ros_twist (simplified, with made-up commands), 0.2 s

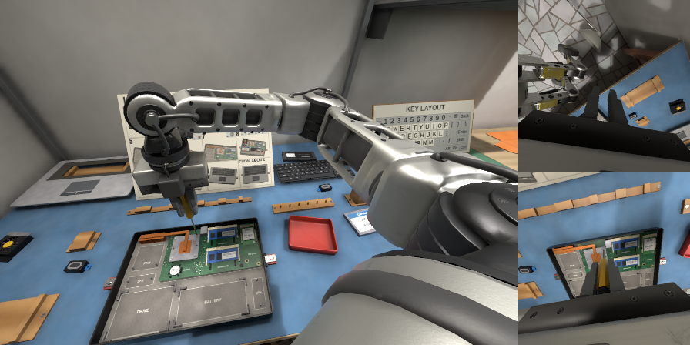R 400 -101 118, -1 0 -100, -46 -89 0, 16. L 289 289 196, 0 0 -100, 99 16 0, 16. Base. Head -39 39. Camera 106 -54 423, 60 -49 -63, -63 -78 0

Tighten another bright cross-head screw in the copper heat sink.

right_twist: {linear: {x: 0.000, y: 0.000, z: 0.000}, angular: {x: 0.00, y: -0.02, z: -2.22}}
right_gripper: {position: 0.000}
left_twist: {linear: {x: 0.000, y: 0.000, z: 0.000}, angular: {x: 0.00, y: 0.00, z: 0.00}}
left_gripper: {position: 0.016}
cmd_vel: {linear: {x: 0.000, y: 0.000}, angular: {z: 0.00}}
head: {pan: 0.00, tilt: 0.00}
